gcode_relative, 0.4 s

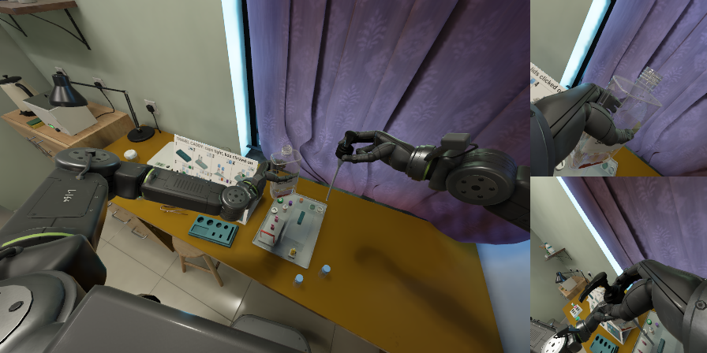R 470 -71 1263, -13 93 -35, 99 14 1, 27, tips 13 18 104, 20 58 105, 5 58 105, -8 35 47, -17 32 45. L 525 55 1107, 48 -84 -26, -87 -49 -1, 43, tips 13 -14 105, 17 -71 107, 3 -70 106, -11 -69 102, -23 -70 92. Base. Head 14 49. Camera 130 19 1530, 64 16 -75, 25 -97 0

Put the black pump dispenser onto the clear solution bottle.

T1 G91 G1 X0.3 Y-0.3 Z-0.1 A0.0 B0.0 C0.0 S12.0
T2 G91 G1 X-4.2 Y-51.5 Z-57.1 A0.0 B-0.7 C-6.5 S28.7
